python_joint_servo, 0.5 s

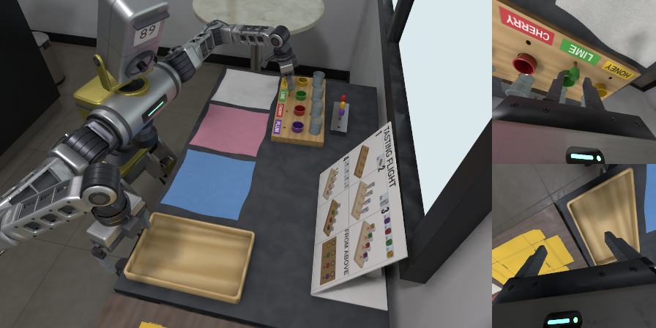R joints 146 84 -115 116 -70 115 -144, 305 -381 982, 0 0 -100, 0 100 0, 110. L joints 120 101 -108 108 79 -89 35, 356 526 867, 26 14 -96, -47 88 0, 36. Torso joints 271. Base. Camera 697 -627 1665, -28 62 -73, 90 43 1
right.servo_j([2.556, 1.463, -2.005, 2.031, -1.220, 2.010, -2.518])
right.gripper.move(0.110)
left.servo_j([2.100, 1.755, -1.882, 1.888, 1.372, -1.561, 0.612])
left.gripper.move(0.036)
torso.move(0.271)
base.move(0.000, 0.000, 0.000)

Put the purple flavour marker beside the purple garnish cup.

left.servo_j([2.109, 1.595, -1.792, 1.781, 1.430, -1.658, 0.684])
